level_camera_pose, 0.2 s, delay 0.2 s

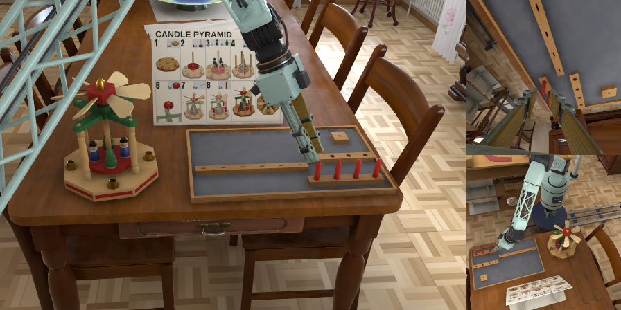R 235 670 1011, 46 87 -20, 40 0 92, 36. Base. Camera 1544, 2 57 82, 100 -4 0
R559668503546587480540500592036 B500500500

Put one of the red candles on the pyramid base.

R561671502546587481539500592036
